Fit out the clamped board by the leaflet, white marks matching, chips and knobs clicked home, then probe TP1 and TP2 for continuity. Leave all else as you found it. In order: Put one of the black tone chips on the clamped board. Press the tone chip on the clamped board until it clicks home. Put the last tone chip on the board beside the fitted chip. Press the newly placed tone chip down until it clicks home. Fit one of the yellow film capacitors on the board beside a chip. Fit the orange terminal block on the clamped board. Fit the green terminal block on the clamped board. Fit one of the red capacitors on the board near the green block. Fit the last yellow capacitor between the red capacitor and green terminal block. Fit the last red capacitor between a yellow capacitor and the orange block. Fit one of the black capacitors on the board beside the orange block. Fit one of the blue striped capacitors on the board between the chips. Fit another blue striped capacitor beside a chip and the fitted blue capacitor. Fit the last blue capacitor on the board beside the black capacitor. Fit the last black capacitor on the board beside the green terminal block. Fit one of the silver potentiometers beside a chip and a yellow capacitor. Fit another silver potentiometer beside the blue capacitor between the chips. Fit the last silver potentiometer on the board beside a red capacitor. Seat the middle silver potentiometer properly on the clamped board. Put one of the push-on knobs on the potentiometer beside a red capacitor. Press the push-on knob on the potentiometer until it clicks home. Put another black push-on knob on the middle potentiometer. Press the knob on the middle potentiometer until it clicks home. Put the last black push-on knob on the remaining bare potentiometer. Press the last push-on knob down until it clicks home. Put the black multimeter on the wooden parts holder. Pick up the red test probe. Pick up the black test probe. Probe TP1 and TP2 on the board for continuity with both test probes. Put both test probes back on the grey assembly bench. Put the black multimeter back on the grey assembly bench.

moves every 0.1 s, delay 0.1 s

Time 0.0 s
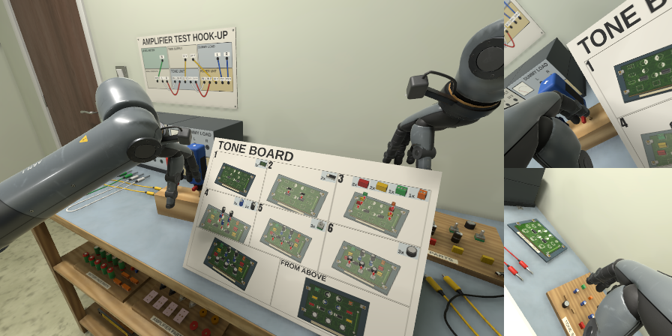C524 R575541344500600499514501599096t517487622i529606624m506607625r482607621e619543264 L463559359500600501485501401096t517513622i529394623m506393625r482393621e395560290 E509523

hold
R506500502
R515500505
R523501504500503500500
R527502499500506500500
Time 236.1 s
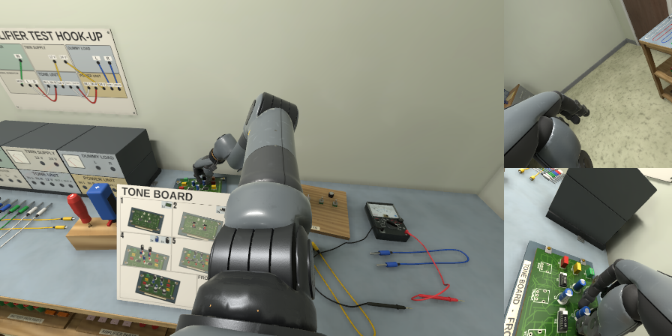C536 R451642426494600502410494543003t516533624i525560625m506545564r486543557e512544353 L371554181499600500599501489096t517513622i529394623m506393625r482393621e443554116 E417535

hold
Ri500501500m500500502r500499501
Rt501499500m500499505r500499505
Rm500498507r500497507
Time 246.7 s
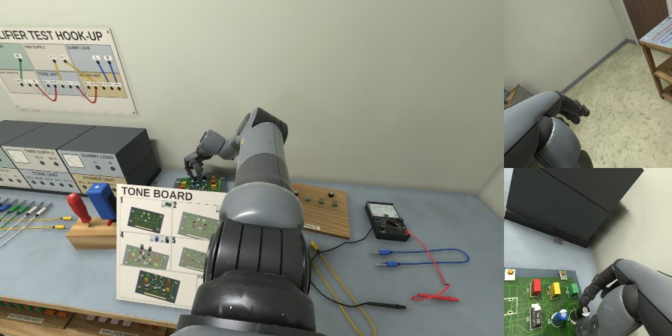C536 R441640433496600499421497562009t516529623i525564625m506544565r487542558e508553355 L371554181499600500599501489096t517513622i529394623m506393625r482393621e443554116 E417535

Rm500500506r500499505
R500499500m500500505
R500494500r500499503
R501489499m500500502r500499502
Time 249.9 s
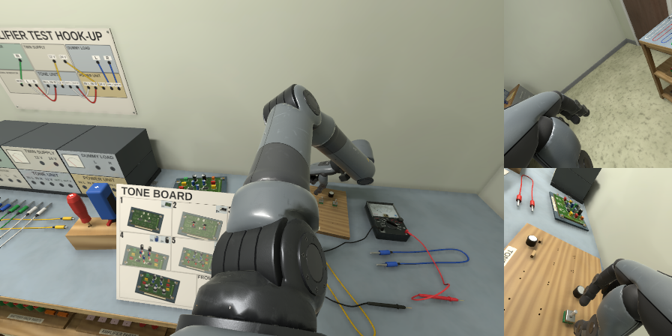C536 R557635405493600502419494559009t517529623i525564625m506544575r487540567e522541351 L371554181499600500599501489096t517513622i529394623m506393625r482393621e443554116 E417535

hold
R497506500t500498500i500501500
R494512500t500497500i500502500
R495516500
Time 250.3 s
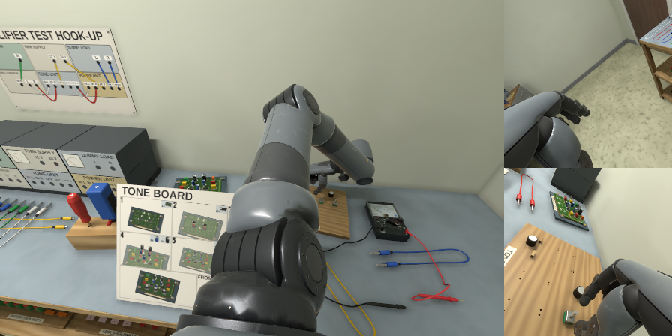C536 R556636406494600502419494559010t517528623i525565625m506544575r487540567e522541352 L371554181499600500599501489096t517513622i529394623m506393625r482393621e443554116 E417535

R498516500500500499500i500502500
R500513500
R501509500
R500504500
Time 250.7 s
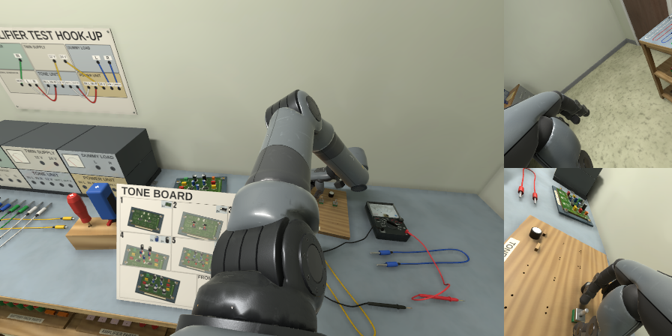C536 R555642405494600502419494559013t517526623i525567625m506544575r487540567e523543352 L371554181499600500599501489096t517513622i529394623m506393625r482393621e443554116 E417535

hold
hold
hold
R500502499t500504500i500495500
hold
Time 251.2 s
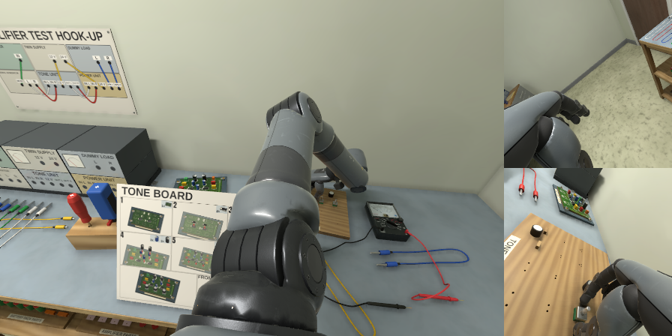C536 R555643406494600502419494559013t517526623i525567625m506544575r487540567e523544352 L371554181499600500599501489096t517513622i529394623m506393625r482393621e443554116 E417535

Ri499495500
R500503501500500501500t500504500i499494500
Rt500504500i499495500
Ri500499500
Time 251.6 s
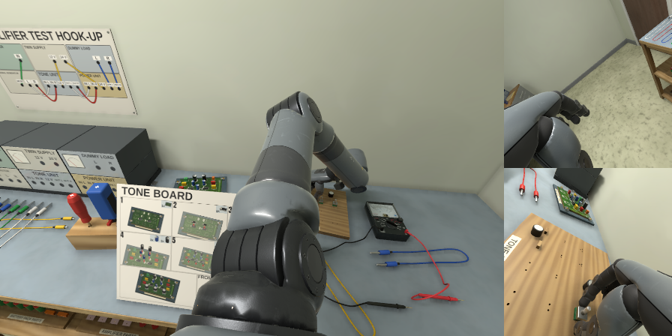C536 R555643406494600502419494559009t517528623i525562625m506544575r487540567e523544352 L371554181499600500599501489096t517513622i529394623m506393625r482393621e443554116 E417535

Rt500505500
R500503500t500506500
Rt500506500
Rt500507499
